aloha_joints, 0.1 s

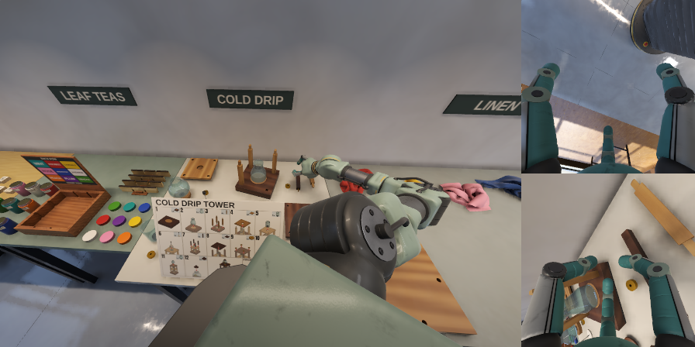R joints 125 129 -137 97 53 -34 -130, 266 -734 105, 62 -43 -66, -40 54 -74, 37, tips 0 -27 146, 23 13 147, -23 13 147. L joints 110 25 68 127 33 109 79, 95 538 373, 0 0 -100, 0 -100 0, 142, tips 0 82 147, 71 -41 147, -71 -41 147. Torso joints 417. Base. Head -57 43. Camera 68 -70 697, 40 -61 -69, -84 -55 0
[1.915, 0.444, 1.183, 2.211, 0.572, 1.903, 1.385, 1.00, 0.000, 0.082, 0.147, 0.071, -0.041, 0.147, -0.071, -0.041, 0.147, 2.180, 2.248, -2.386, 1.685, 0.919, -0.591, -2.262, 0.26, 0.000, -0.027, 0.146, 0.023, 0.013, 0.147, -0.023, 0.013, 0.147, 0.417, 0.000, 0.000, 0.000, -0.991, 0.755]

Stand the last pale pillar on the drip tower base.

[1.914, 0.443, 1.183, 2.211, 0.572, 1.903, 1.386, 1.00, 0.000, 0.082, 0.147, 0.071, -0.041, 0.147, -0.071, -0.041, 0.147, 2.369, 2.377, -2.404, 1.606, 0.672, -0.787, -2.135, 0.26, 0.000, -0.027, 0.146, 0.023, 0.013, 0.147, -0.023, 0.013, 0.147, 0.417, 0.000, 0.000, 0.000, -0.990, 0.755]
